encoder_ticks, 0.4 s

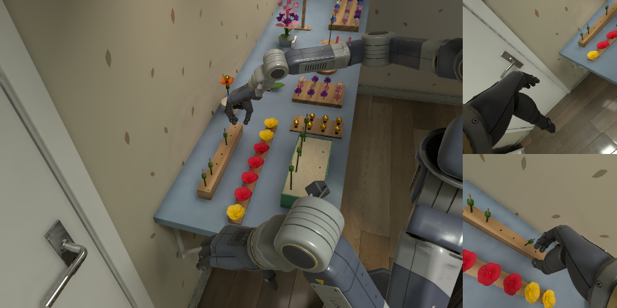R joints 22 74 -83 61 56 -55 29, 668 -93 148, -1 0 -100, 97 25 -1, 20, tips 15 29 125, 24 65 126, 6 64 125, -10 40 66, -21 39 59. L joints 90 52 -36 119 67 -111 -4, 334 422 303, 0 0 -100, -100 0 0, 96, tips 15 12 123, 21 -106 124, 4 -106 125, -13 -107 122, -28 -104 102. Torso joints 589. Base. Camera 148 676 872, 43 -59 -69, -84 -54 -6
2302,2888,1098,2744,2686,1425,2381,20,15,29,125,24,65,126,6,64,125,-10,40,66,-21,39,59,3074,2637,1633,3398,2811,780,2004,96,15,12,123,21,-106,124,4,-106,125,-13,-107,122,-28,-104,102,589,0,0,2048

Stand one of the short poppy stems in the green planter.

2166,2892,1131,2516,2732,1492,2288,20,15,29,125,24,65,126,6,64,125,-10,41,65,-21,39,59,3075,2636,1633,3399,2811,780,2004,96,15,12,123,21,-106,124,4,-106,125,-13,-107,122,-28,-104,102,590,0,0,2048
